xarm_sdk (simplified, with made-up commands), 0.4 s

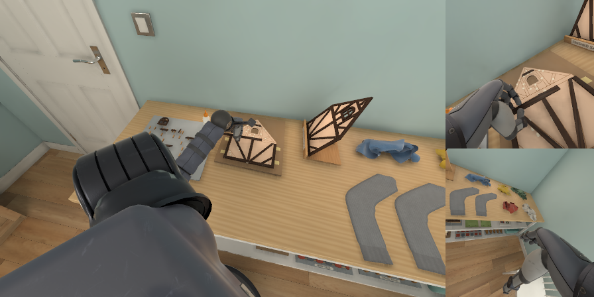R 324 -487 409, 0 0 -100, 100 0 0, 96, tips 15 -12 123, 21 106 124, 4 106 125, -13 107 122, -28 104 102. L 489 486 51, 18 -14 -97, -76 -64 -5, 1, tips 18 -34 107, 19 -56 108, 6 -44 69, -10 -41 61, -21 -40 55. Base. Head 55 50. Camera 95 63 652, 37 52 -77, 82 -58 0
right.set_servo_cartesian([324.5, -486.9, 409.1, -180.0, 0.0, 90.0])
right.set_gripper_position(850)
right.move_thumb(14.9, -12.0, 123.1)
right.move_index(21.1, 105.6, 124.2)
right.move_middle(3.9, 106.3, 125.3)
right.move_ring(-12.6, 106.7, 121.6)
right.move_little(-28.2, 104.4, 102.2)
left.set_servo_cartesian([489.2, 485.6, 51.2, -177.1, -12.6, -50.6])
left.set_gripper_position(11)
left.move_thumb(17.8, -33.6, 106.6)
left.move_index(18.9, -56.2, 108.5)
left.move_middle(6.2, -43.6, 68.6)
left.move_ring(-9.7, -41.0, 61.2)
left.move_little(-21.3, -40.2, 55.3)
base.move(0.0, 0.0, 0.0)
head.move(54.8, 50.1)

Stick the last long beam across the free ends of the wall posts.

right.set_servo_cartesian([324.3, -486.9, 409.1, -180.0, 0.0, 90.0])
left.set_servo_cartesian([561.0, 461.1, 29.9, -176.7, -13.1, -51.5])
left.set_gripper_position(0)
left.move_thumb(17.7, -35.7, 105.4)
left.move_index(19.5, -52.2, 106.6)
left.move_middle(6.2, -43.6, 68.5)
left.move_ring(-9.9, -41.0, 61.6)
left.move_little(-21.0, -40.3, 55.3)
head.move(54.7, 50.0)
